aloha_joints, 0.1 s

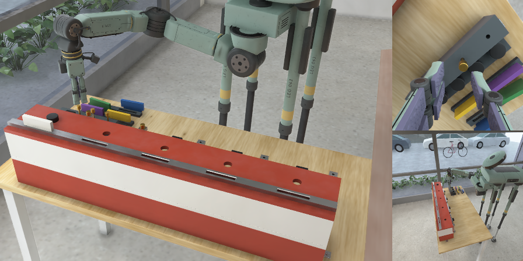R joints 85 101 -82 77 -81 101 -155, 638 -420 921, 0 0 -100, -52 -85 0, 34. Torso joints 607. Base. Camera 1514 627 1679, -69 -45 -56, -55 83 2
[1.485, 1.755, -1.423, 1.352, -1.417, 1.755, -2.700, 0.28, 0.607, 0.000, 0.000, 0.000]

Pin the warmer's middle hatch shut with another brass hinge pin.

[1.483, 1.752, -1.431, 1.330, -1.425, 1.751, -2.710, 0.28, 0.607, 0.000, 0.000, 0.000]
